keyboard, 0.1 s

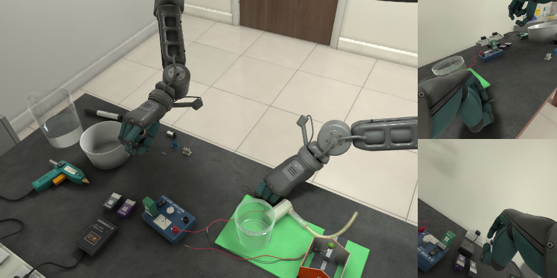R -219 615 577, -36 74 -57, -38 -67 -63, 5, tips 18 32 106, 18 61 108, 6 43 74, -10 40 66. L 98 743 552, -27 94 22, 78 8 62, 2, tips 17 -35 106, 18 -60 108, 6 -44 74, -10 -41 66. Base. Camera 740, -5 70 71, 100 7 0

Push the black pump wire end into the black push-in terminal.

L> x1 thumb -1 -1 0 index 0 2 0
